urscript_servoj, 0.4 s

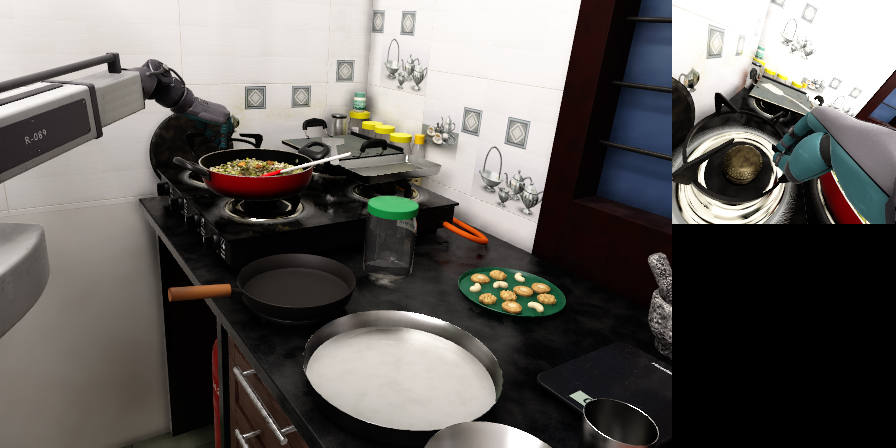R joints -78 96 143 -39 -58 73, 300 727 1022, 12 35 -93, 92 31 23, 0, tips 18 44 121, 21 58 122, 6 53 123, -11 49 117, -28 53 107. Torso joints 614. Base. Camera 575 -608 1319, 2 94 -35, 100 0 5
servoj([-1.3578, 1.6749, 0.143, -0.6791, -1.0138, 1.2735])
rq_move(255)
set_thumb([0.018, 0.044, 0.121])
set_index([0.021, 0.058, 0.122])
set_middle([0.006, 0.053, 0.123])
set_ring([-0.011, 0.049, 0.117])
set_little([-0.028, 0.053, 0.107])
set_torso([0.614])
set_base([0.000, 0.000, 0.0000])

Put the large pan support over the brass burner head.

servoj([-1.3516, 1.6517, 0.156, -0.6500, -1.0564, 1.2261])
set_thumb([0.012, 0.077, 0.098])
set_index([0.019, 0.034, 0.111])
set_middle([0.005, 0.037, 0.114])
set_ring([-0.011, 0.047, 0.116])
set_base([0.000, 0.000, -0.0001])
